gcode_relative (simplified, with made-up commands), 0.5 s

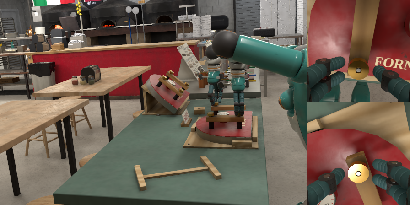R 470 -220 114, 0 0 -100, -30 -95 0, 38, tips 0 -28 146, 12 27 147, -12 26 147. L 351 -33 115, 0 0 -100, 8 -100 0, 37, tips 0 28 146, 12 -26 146, -12 -27 147. Base. Camera 285 1494 522, 27 -94 -22, -96 -26 -8

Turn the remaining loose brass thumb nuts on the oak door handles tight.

T1 G91 G1 X0.5 Y0.4 Z-0.5 A-0.1 B0.1 C59.5 S37.6
T2 G91 G1 X-1.1 Y0.3 Z-0.6 A-0.1 B0.0 C57.4 S38.0
